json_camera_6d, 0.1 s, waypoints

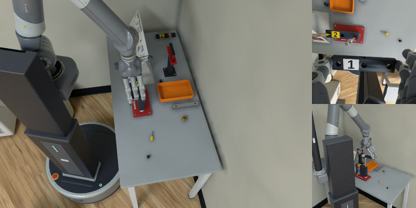R -109 -100 1140, 2 54 84, 23 82 -52, 143, tips 0 -84 177, 30 94 176, 0 82 179, -30 106 171. Base. Camera 1981, 3 -55 -84
{"arm": {"position": [-0.109, -0.100, 1.140], "rotation": [0.972, -0.207, 0.107, 0.232, 0.819, -0.525], "gripper": 0.143, "thumb": [0.000, -0.084, 0.177], "index": [0.030, 0.094, 0.176], "middle": [0.000, 0.082, 0.179], "ring": [-0.030, 0.106, 0.171]}, "base": [0.000, 0.000, 0.000]}

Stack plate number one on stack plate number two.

{"arm": {"position": [-0.089, -0.186, 1.173], "rotation": [0.982, -0.162, 0.096, 0.188, 0.824, -0.534], "gripper": 0.129, "thumb": [0.000, -0.048, 0.181], "index": [0.030, 0.094, 0.176], "middle": [0.000, 0.025, 0.180], "ring": [-0.030, 0.108, 0.170]}, "base": [0.000, 0.000, 0.000]}
